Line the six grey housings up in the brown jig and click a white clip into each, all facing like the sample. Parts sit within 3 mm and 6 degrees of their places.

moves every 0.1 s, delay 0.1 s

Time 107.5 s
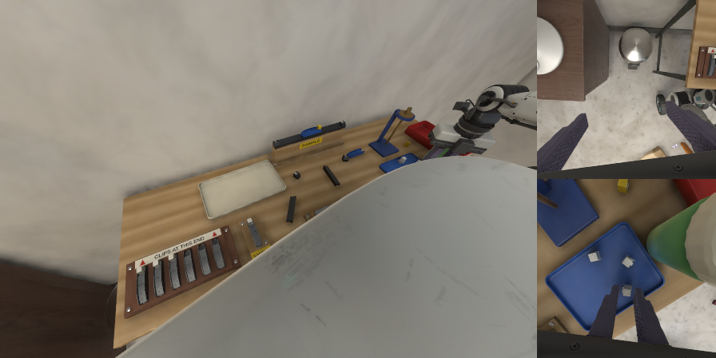C551 R638622352500600500594500466024e627535281 L362549215500600501583500556128e401494152 E465552

R500500500
hold
hold
R500498500
R500490500
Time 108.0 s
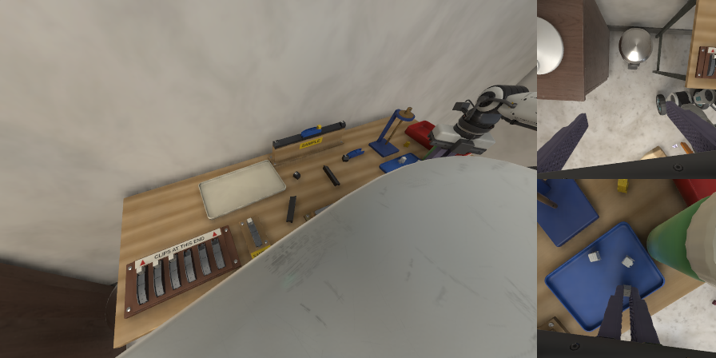C551 R638622353500600500594500466011e627535281 L362549215500600501583500556128e401494152 E465552

R500479499
R496470498500498500500e502497493
R489467497500494500500e502499492
R476476495499487500500
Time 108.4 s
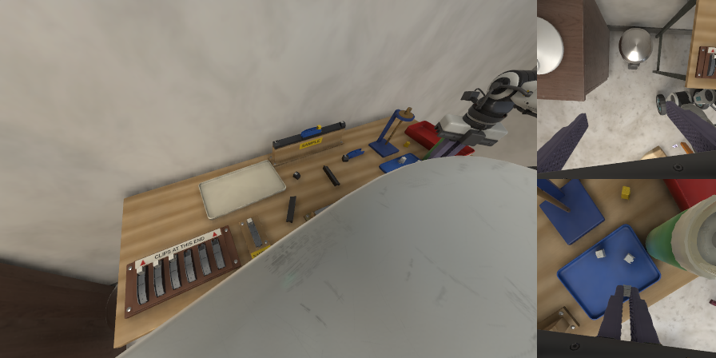C551 R636613352500600501595500468011e628534278 L362550215500600500583500556128e401495152 E465552

R462488492499479500500
R449496491500472500500
R441499491500468500500e500500500
R437500492499466500500e499501506
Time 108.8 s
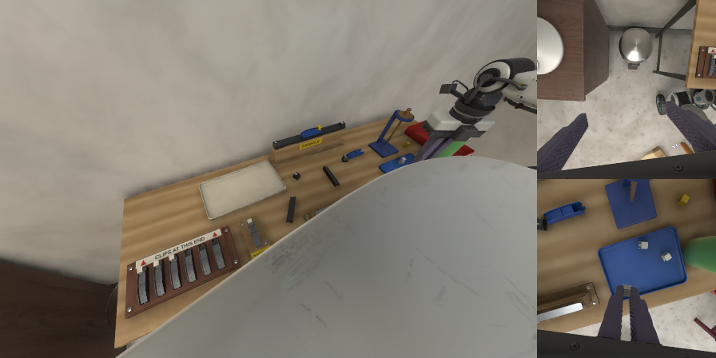C551 R618608349501600501600499502011e628533275 L362550215500600500583500556128e401495152 E465552

R435501493499466501500e497502515
R436501494499466501500e496503520
R436500494499466501500
R436500493499466501500
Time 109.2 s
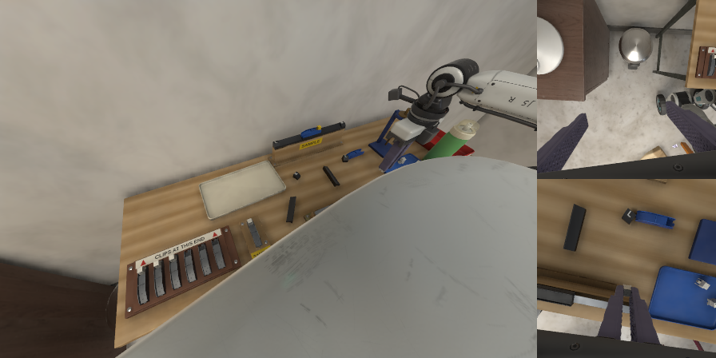C551 R590608346501600500586499552011e627534280 L362550215500600500583500556128e401495152 E465552

R436501492500466501500
R437501491500467501500
R438500490499467501500
R439500488499466501500
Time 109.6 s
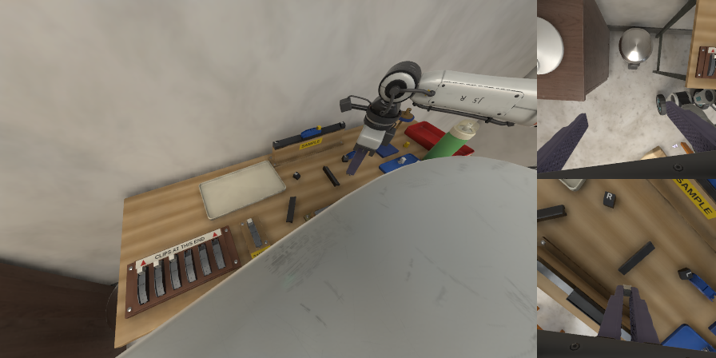C551 R562608343501600500549499587011e622534295 L362550215500600500583500556128e401495152 E465552

R440500485500466501500
R441500483500466501500
R442500481500467501500
R443500478499467500500e457502540 Le500501500
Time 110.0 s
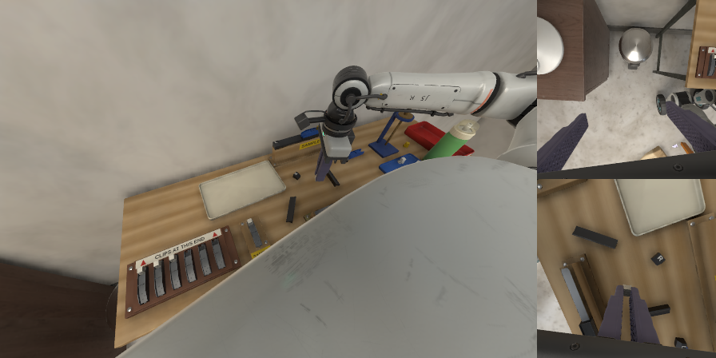C551 R536608336501600500499500600011e610535314 L362550215500600500583500556128e401495152 E465552

R444500476499466500500
R445500475500466501500
R446500472500467501500
R447500470499467501500
